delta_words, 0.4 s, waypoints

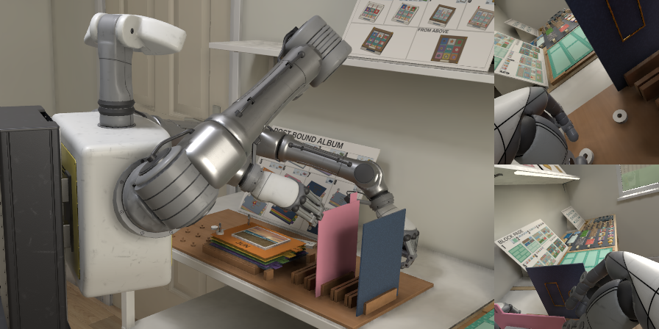R 158 472 1393, 59 64 49, 67 -5 -74, 12, tips 16 36 135, 25 65 135, 7 65 135, -12 66 131. L 392 660 1543, 0 100 0, -72 0 70, 11, tips 17 -32 123, 18 -70 124, 7 -47 80, -11 -44 71. Base. Camera 697, 1 26 97, 100 -3 0

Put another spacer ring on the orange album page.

R right 0 close 1t500500500m499500500 L down 23 away 1 tipaway 1 close 1t500500500i500501500m500500500r500500500 B500500500
